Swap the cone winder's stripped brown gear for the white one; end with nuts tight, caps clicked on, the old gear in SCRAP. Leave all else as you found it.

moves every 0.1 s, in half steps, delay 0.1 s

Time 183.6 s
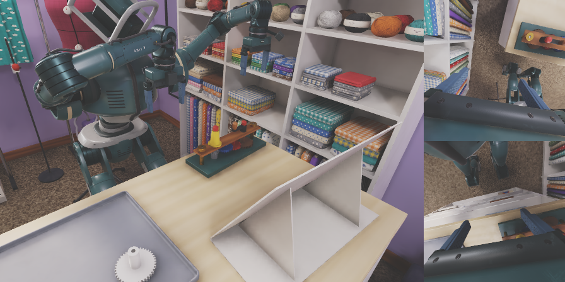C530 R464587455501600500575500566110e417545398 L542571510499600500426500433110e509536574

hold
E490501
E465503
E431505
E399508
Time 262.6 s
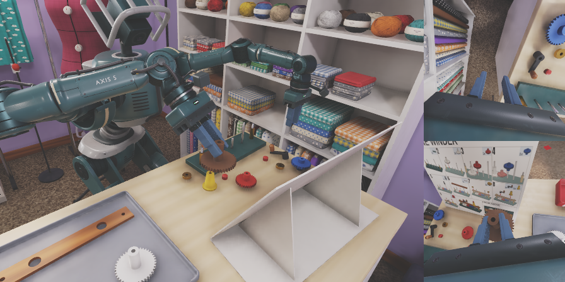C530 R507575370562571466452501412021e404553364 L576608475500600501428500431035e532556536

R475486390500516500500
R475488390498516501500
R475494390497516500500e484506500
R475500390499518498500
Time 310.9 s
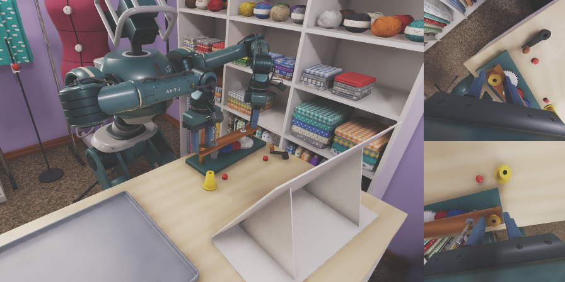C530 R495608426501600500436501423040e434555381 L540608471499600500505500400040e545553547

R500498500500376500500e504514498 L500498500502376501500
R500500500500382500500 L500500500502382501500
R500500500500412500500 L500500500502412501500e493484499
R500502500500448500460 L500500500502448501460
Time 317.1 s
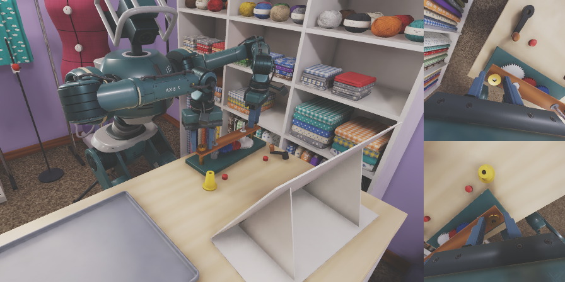C530 R495608426501600500409501458040e434553382 L540609471499600500461500408040e546555547

R500500500500376500500 L502500501502376501500
R500502500500376500500e505518497 L500500500503376503500e493482499
R502500501498374499500 L500500500503374503500
R500498500498380499500 L500498500502380501500
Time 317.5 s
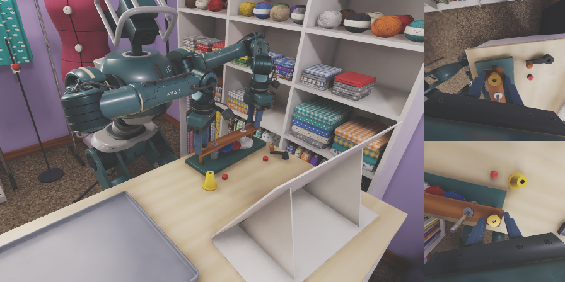C530 R495608426501600500476500403040e435558381 L541609471499600501548501412040e545552547

R500500500500412500500 L500500500502412501500
R500500500500450500460e500500500 L500500500500450500460
R500500500500478500500 L500500500500478500500
hold
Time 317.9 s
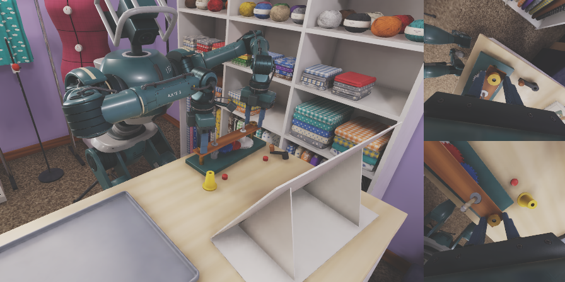C530 R495608426501600500530500405031e436560380 L541609471499600500587501450035e544550547

hold
hold
hold
R500502500500508500500 L498500499500508500500
R500502500500550500500 L500500500500550500500e501502498
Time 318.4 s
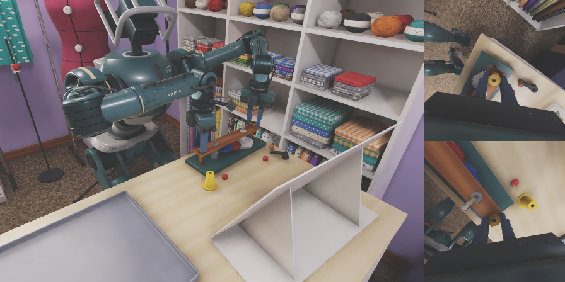C530 R495608426501600500532500405025e436560380 L541609471499600500587501452025e544549547

R500502500500596500500 L500500500498596499500
R500502500500620500500 L500500500497620497500e506514499
R501502498500624500500 L500500500497624497500
R501502498500624500500e496480505 L500500500497624497500
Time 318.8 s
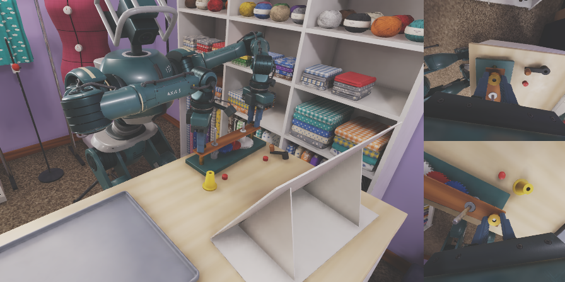C530 R495608426501600500476500403025e435558381 L541609471499600501548501412025e545551547

R500502497500624500500 L499500502496624499500
R500502497500624500500e493478505 L499500502496624499500e505514504
R500502497501626498500 L499500502497626500500
R500502497501626498500e492476506 L499500502498626499500
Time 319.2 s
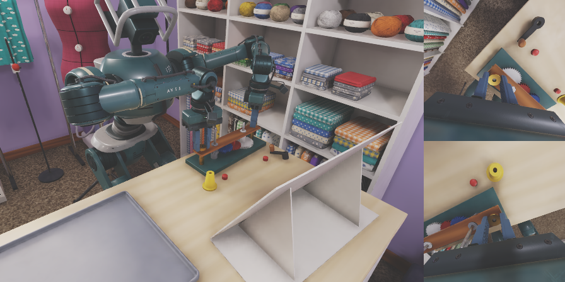C530 R495608426501600500409500458025e435554382 L541609471499600500462500408025e546555547

R500502497500626500500 L500500503498624499500e503512503
R498502496500626500500 L500500503496624499500
R498502496500624500500e494476508 L500500503497624500500
R497502497500624500500 L500500503498626499500
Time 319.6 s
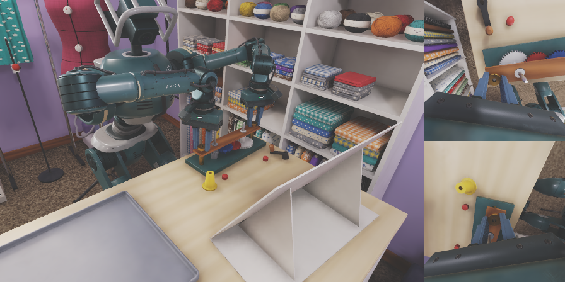C530 R495608427501600500411501545025e434549383 L540609471499600500404500472025e547557546

R497502497500626500500e493472512 L500500503498626499500e502510501
R497502497502626501500 L500500503497624497500
R497502497502624501500e494470513 L502500504497624497500
R497502497502626501500 L502500504497624497500
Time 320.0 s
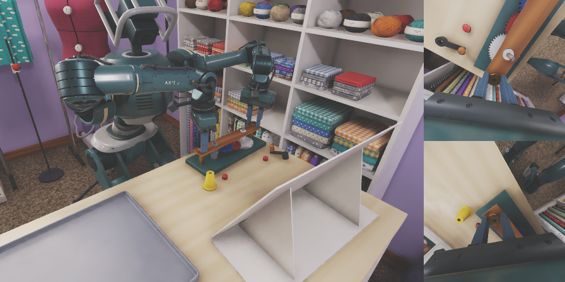C530 R495608426501600500479500598025e432543386 L540609471499600500419499558025e548560546

R496502499502626501500 L503500503497624497500
R496502499502626501500e495470519 L503500503497626497500e502508501
R496502499502624501500 L503500503497626497500
R496502499502624501500e495466525 L503500503495624496500
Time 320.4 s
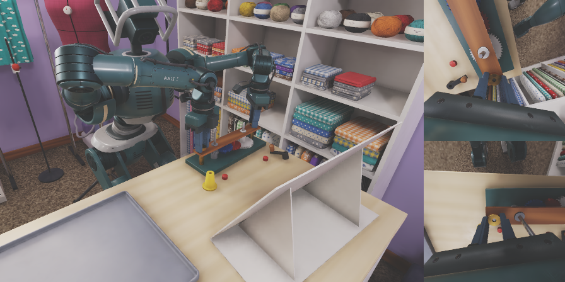C530 R495608426501600500564499577025e432537389 L540609471498600501495499600025e548563546

R496502499502626501500 L503500503497624497500
R497502500500624500500e496464530 L502500501496624499500e500508503
R497502500500618500500 L502500501496618499500
R498502499500588500500 L502500501496588499500
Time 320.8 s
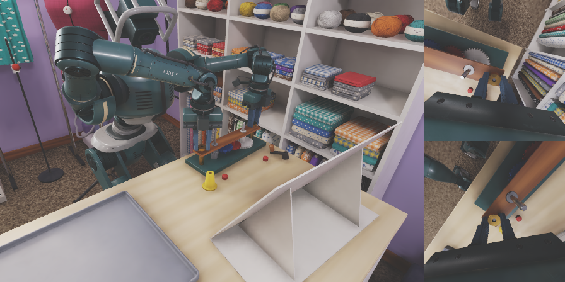C530 R495608426501600500600499499025e431530395 L540609471499600501575500566025e549565545

R498502499500544500515 L502500501498544499515
R498502499500474500500e499504494 L502500501500474500500
R500500500500412500500 L500500500502412501500
R500500500500382500500e501532470 L500500500502380501500e497488503
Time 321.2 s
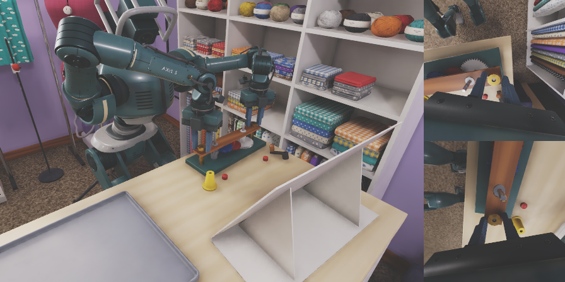C530 R495608426501600500595499468038e431528397 L540609471500600501592500540037e549566545

R500500500500376500500 L500500500502376501500
R499500502500374500500e503534474 L500500500502376501500
R500500500500374500500 L500500500502374501500
R502500501500376500500e505530481 L500500500502374501500e496484502
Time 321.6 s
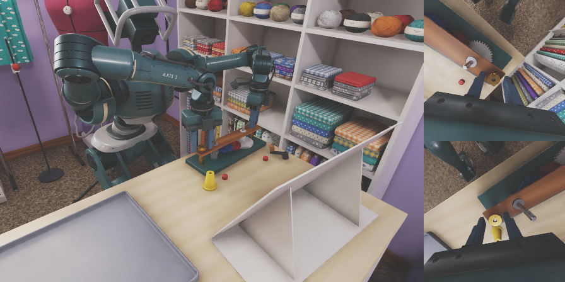C530 R495608426501600500585499552040e431535391 L540609471499600500528500596040e548564546

R502500501500376500500 L500500500502376501500
R500500500497376500500 L500500500502376501500
R500502500497376500500e504528485 L500500500503376503500e497488500
R500500500500376500500 L500500500503376503500
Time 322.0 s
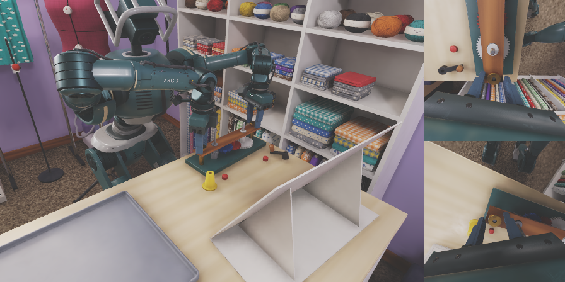C530 R495608426501600500512500599040e432542386 L540609471499600500442500582040e548562547

R500500500500376500500e503522490 L500500500502376501500
R500500500500376500500 L498500499502376501500
R499500502499376502500 L500500500503376503500e496484499
R500500500499376502500 L500500500503376503500
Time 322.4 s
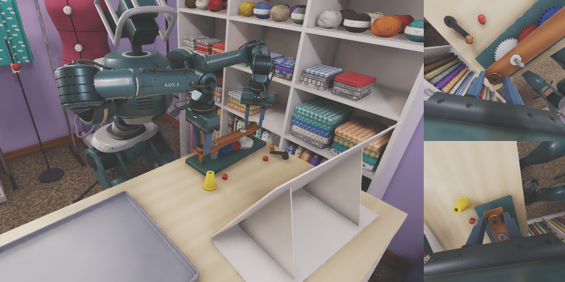C530 R495608426501600500430501571040e433547384 L540609471499600500400500506040e547559547

R501500498500376500500e504522493 L501498498502374501500
R500500500500376500500 L500500500502376501500
R500500500498376499500e504520493 L500500500503376503500e494482501
R500500500498374499500 L498500499503376503500
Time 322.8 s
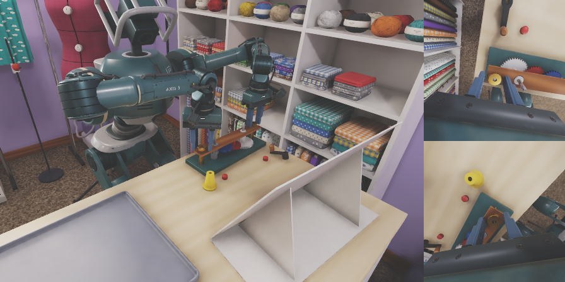C530 R495608426501600500400501490040e434552382 L541609471499600500433500425040e546556547

R500500500500374500500e504518495 L500500500502376501500
R500502500500376500500 L500500500502376501500
R502500501500376500500 L500500500502374501500e493480499
R500500500500376500500 L500500500503376503500
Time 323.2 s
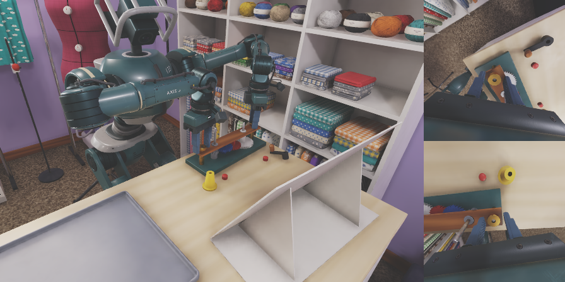C530 R495608426501600500446500416040e435557381 L540609471499600500516500401040e545553547

R500500500500382500500e504514498 L500500500502382501500
R500502500500412500500 L500500500502412501500
R500500500498448499500 L500500500502448501500
R500500500500478500500 L500500500500478500500
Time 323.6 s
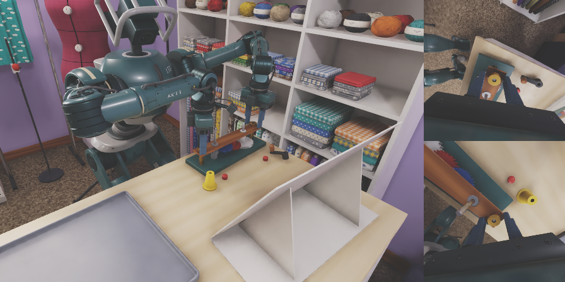C530 R495608426501600500522500402040e436560380 L540609471499600500582501443040e544550547

L500500500
R500500500500500500500
L500500500500500500500
hold
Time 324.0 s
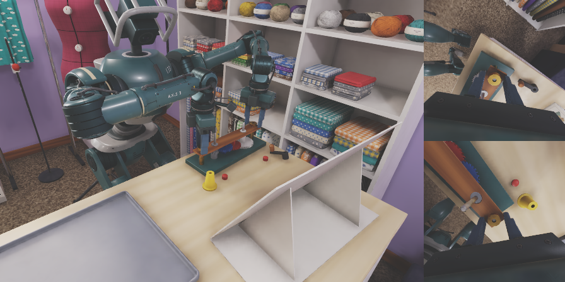C530 R495608426501600500532500405040e436561380 L540609471499600500587501451040e544550547

R500500500500500500460 L500500500500500500460
hold
hold
hold
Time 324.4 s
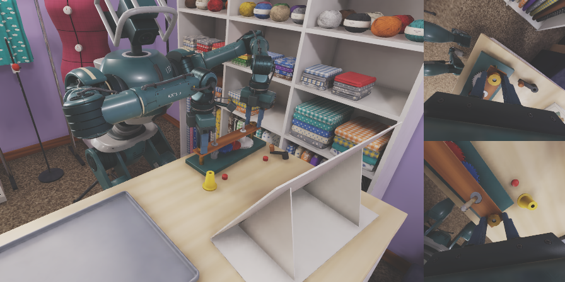C530 R495608426501600500532500405030e436561380 L540609471499600500587501451028e544550547

hold
hold
R500500500500508500500 L500500500500508500500
R500500500500550500500 L500500500500550500500e501502498
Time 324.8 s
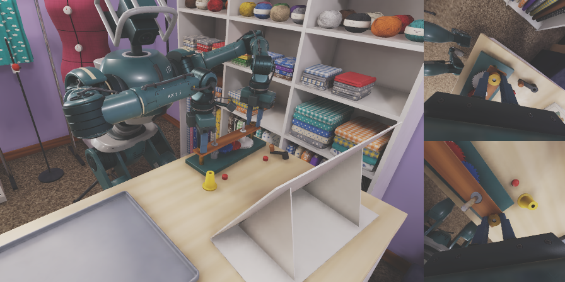C530 R495608426501600500531500405025e436561380 L541609471499600500587500451025e544550547

R500500500500596500500 L500500500498596499500
R500500500500618500500e495480503 L500500500498618499500
R500500500500624500500 L500500500497624497500
R500500500500626500500e495478503 L500500500497626497500e505514504
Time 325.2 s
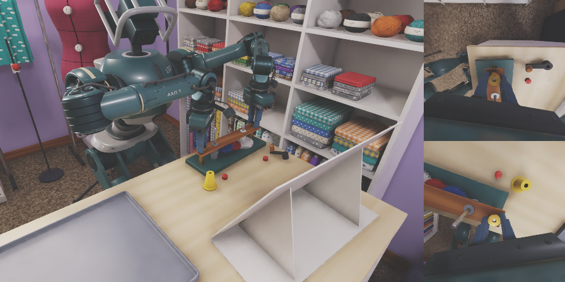C530 R495608426501600500466500406025e435558381 L541609471499600501538501408025e545552547

R500500497500624500500 L499500502497624497500
R500500497501624498500e493478505 L499500502496624499500
R500500497501624498500 L499500502496624499500
R500500497500626500500e492476506 L499500502496624499500e505512504
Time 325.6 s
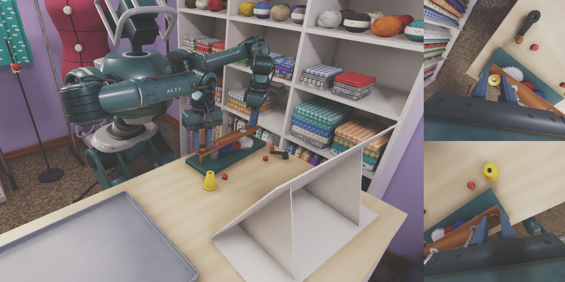C530 R495608426501600500405501468025e435554382 L541609471500600501451500413025e546555546

R500500497500626500500 L500500503497626500500
R498500496500626500500e494474508 L500500503497626500500
R497500497500624500500 L500500503498624499500
R497500497500624500500e492472509 L500500503497624500500e503510503
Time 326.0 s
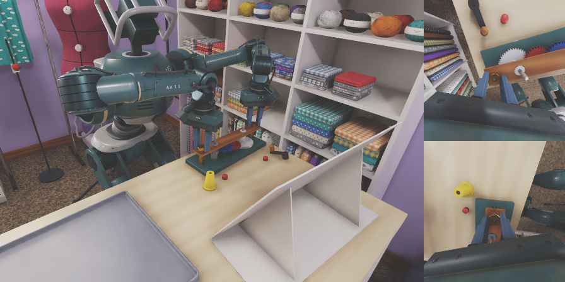C530 R495609426501600500416501554025e434549383 L540609471499600500401499484025e547558546

R497500497500626500500 L500500503498624499500
R497500497500624500500e493472512 L500500503497624497500
R497500497500624500500 L500500503497624497500
R497500497500626500500e493470515 L500500503497624497500e502508501
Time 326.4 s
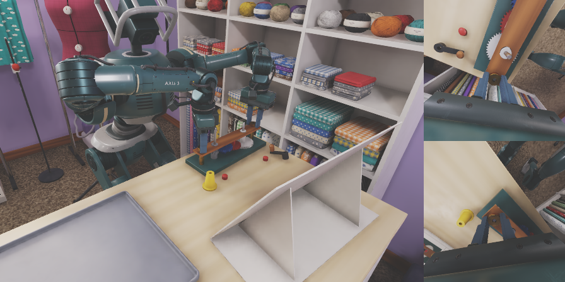C530 R495609426501600500490500600025e433544386 L540609471499600500426499567025e548561546

R497500497500626500500 L502500501497624497500
R497500497502626501500e493468518 L502500501497626497500
R496500499502624501500 L502500501497624497500
R496500499500624500500e494466523 L502500501497624497500e502508504
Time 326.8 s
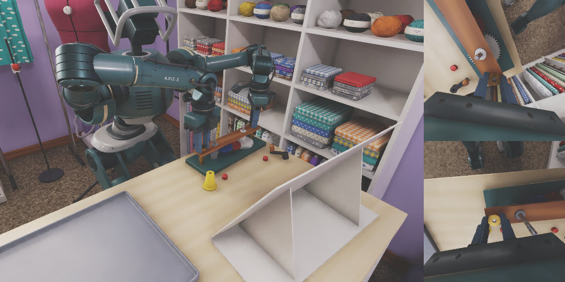C530 R495609426501600500572499570025e432538389 L540609471499600501506499600025e548563546

R497500500500624500500 L502500501496624499500
R498500499500624500500e495464527 L502500501496626499500
R498500499500620500500 L502500501496620499500
R498500499500588500500 L502500501496588499500
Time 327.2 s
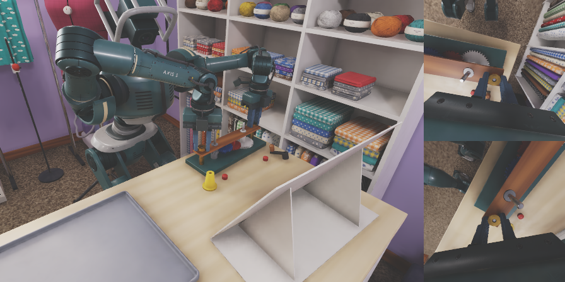C530 R495609426501600500599499488025e431531394 L540609471499600501582500558025e549565545

R498500499500544500515 L502500501497544500515
R498500499500478500500e497502497 L502500501500476500500e498492506
R498500499500418500500 L502500501502418501500
R499500502500388500500e502530473 L500498500502390501500
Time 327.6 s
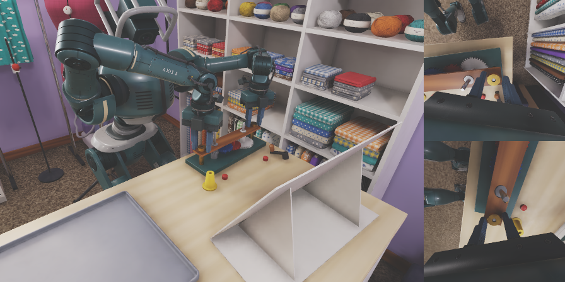C530 R495609426501600500597499475039e431528396 L541609471500600501588500547040e549566545

R500500500500384500500 L500500500502384501500
R502500501500384500500e504530477 L500500500500384500500e497488503
R500502500500384500500 L498500499502384501500
R500500500500384500500 L500500500502384501500
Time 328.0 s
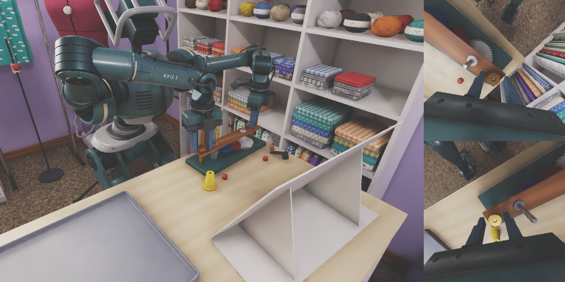C530 R495609426501600500583499555040e431535391 L541609471500600500524500597040e548564546

R500500500500386500500e504528483 L500500500502384501500e497488500
R500500500500386500500 L500500500502384501500
R499500502500384500500e505524488 L500500500502384501500
R500502500500382500500 L500500500503384503500
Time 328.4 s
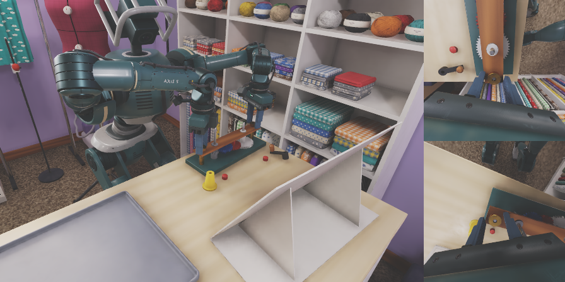C530 R495609426501600500515500599040e432541387 L540609471500600500444500583040e548562547

R500500500498384499500 L500500500503384503500e497488500
R500500500498384499500 L500500500502384501500
R500500500499384502500e506520492 L498500499502384501500e496484502
R500500500499384502500 L500500500502384501500
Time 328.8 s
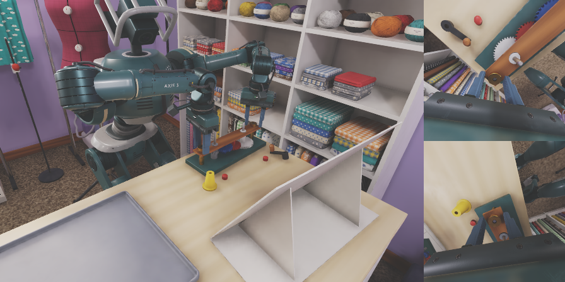C530 R495609426501600500437501577040e433547384 L540609471500600500401500514040e547560547

R502500501500384500500e505518494 L500500500502384501500
R500500500500384500500 L500500500503384503500
R500500500498384499500 L500500500503384503500e496484499
R500500500500386500500 L500500500502386501500
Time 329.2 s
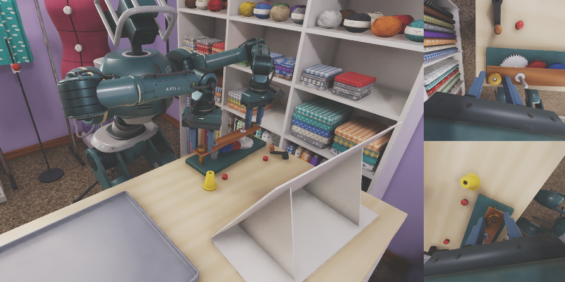C530 R495609426501600500400501505040e434551382 L540609471499600500423500436040e547557547

R500500500500384500500e504518495 L498500499502384501500
R500500500500384500500 L500500500502384501500
R500500500500390500500 L500498500502390501500e494484501
R500500500500418500500 L500500500502418501500
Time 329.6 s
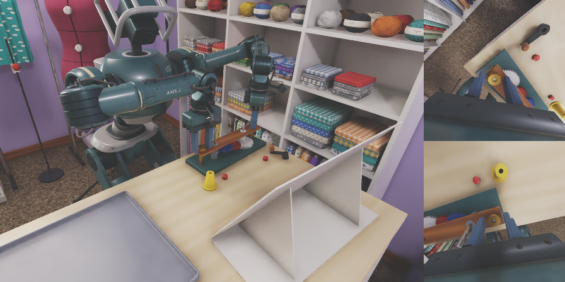C530 R495609426501600500429500429040e435556381 L540609471500600500495500400040e546554547

R500500500498450499460 L500500500502450501460
R500500500498478499500 L500500500500478500500
R500500500500494500500 L500500500500494500500
hold
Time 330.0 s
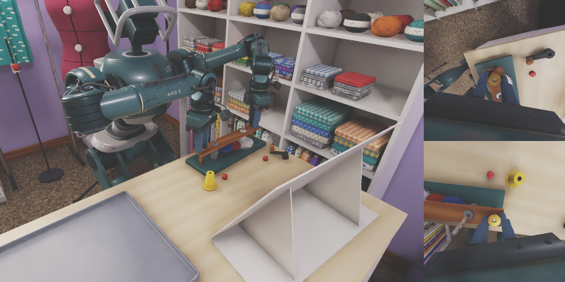C530 R495609426501600500455500410026e435558381 L540609471500600500527500404026e545553547

R498500499500508500500 L500500500500508500500
R498500499500550500500e497488503 L500500500500550500500
R498500499502596501500 L499500502498596499500
R498500499502620501500e495476506 L499500502498618499500e504512501
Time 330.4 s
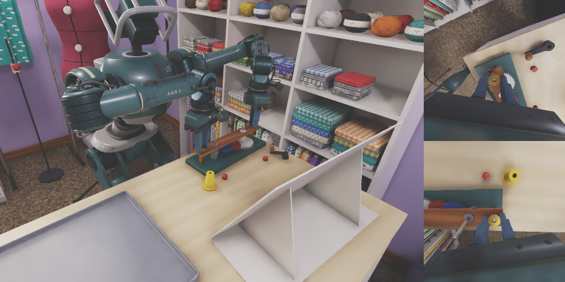C530 R495609426501600500437500423025e435557381 L540609471499600500505500400025e546553547

R498500499500626500500 L499500502497624497500
R498500499500628500500e495478506 L500500500496624499500
R498500499500628500500e494476508 L500500503496626499500e503514503
R498500499500628500500 L500500503497624500500
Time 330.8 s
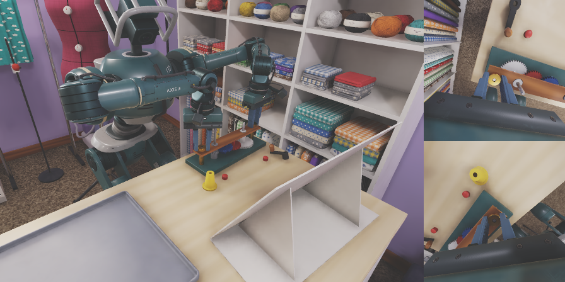C530 R495609426501600500400501500025e434553382 L540609471499600501425500433025e547556546

R498500499500626500500e494474508 L500500503497624500500
R497500497500626500500 L500500503498624499500
R497500497500628500500e492472509 L500500503496624499500e503510503
R497500497500628500500 L500500503497624497500
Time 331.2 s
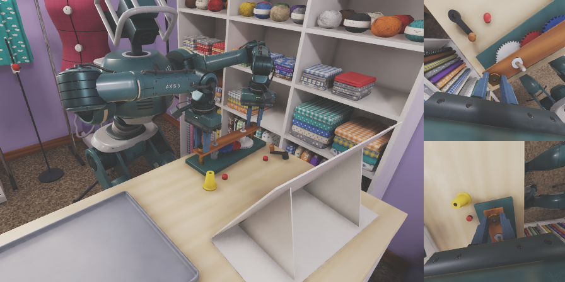C530 R495609426501600500437501578025e433548384 L540609471499600501401499516025e547559546

R497500497500628500500e493470512 L500500503498624499500
R497500497500626500500 L500500503498624499500
R497500497500626500500e493468515 L502500501497624497500e502510501
R497500497500628500500 L502500501497624497500
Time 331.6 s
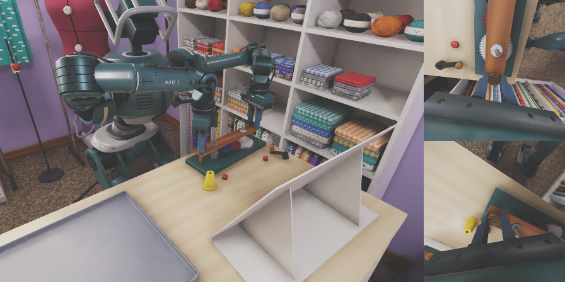C530 R495609426501600500521500598025e433542386 L540609471498600500451499587025e548562546

R497500497501620498500e493470518 L502500501497616497500
R498500499501578498500 L502500501497576497500
R498500499500532500500
L500500503498508499500
